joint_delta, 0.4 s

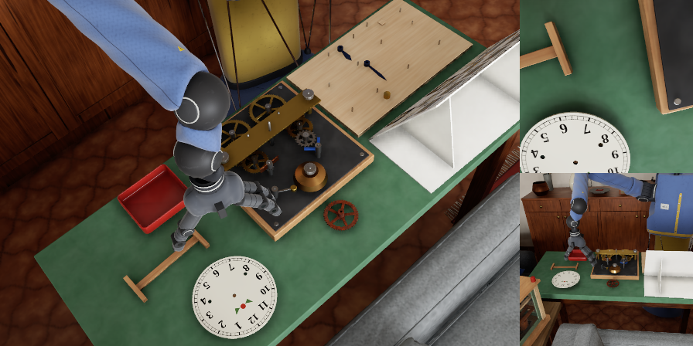R joints 127 39 -141 87 -64 30 42, 849 -436 914, -1 3 -100, 1 100 3, 152, tips 0 -104 169, 15 102 171, -15 103 171. Torso joints 551. Camera 1396 -490 1929, -52 13 -84, 39 91 -10

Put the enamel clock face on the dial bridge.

R471437446392536571089500t500501500i500500500m500500500
